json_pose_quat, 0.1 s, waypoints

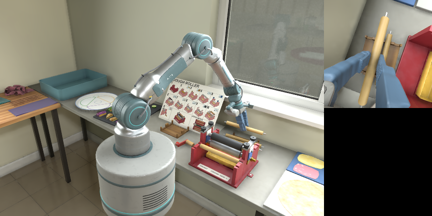R -11 -672 112, -28 -23 -93, -36 92 -11, 20. Base. Camera -828 380 838, 77 -48 -43, -53 -85 0
{"arm": {"position": [-0.011, -0.672, 0.112], "rotation": [0.162, 0.173, -0.968, 0.088], "gripper": 0.020}, "base": [0.000, 0.000, 0.000]}

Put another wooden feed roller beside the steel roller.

{"arm": {"position": [-0.036, -0.607, 0.139], "rotation": [0.169, 0.161, -0.971, 0.058], "gripper": 0.011}, "base": [-0.001, 0.000, 0.000]}
